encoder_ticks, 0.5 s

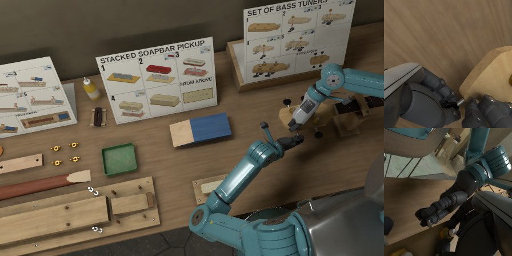R joints 86 21 -89 84 117 -69 -66, 421 -3 152, -1 1 -100, -53 85 2, 7, tips 17 30 106, 18 62 107, 6 43 71. L joints 22 32 -41 126 56 -67 154, 373 -4 132, 18 -98 -7, -5 -8 100, 0, tips 16 -39 124, 25 -55 125, 6 -54 125. Torso joints 359. Base. Camera 55 451 1273, 36 -7 -93, -20 -98 0
3031,2285,1032,3001,3376,1265,1295,7,17,30,106,18,62,107,6,43,71,2300,2411,1587,3479,2684,1289,3797,0,16,-39,124,25,-55,125,6,-54,125,359,0,0,2048

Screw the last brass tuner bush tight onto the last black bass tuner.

3106,2413,911,3301,2945,1563,2156,0,18,37,104,19,53,104,6,43,69,2301,2410,1586,3481,2682,1287,3799,0,16,-52,120,22,-45,121,6,-49,123,359,0,0,2048
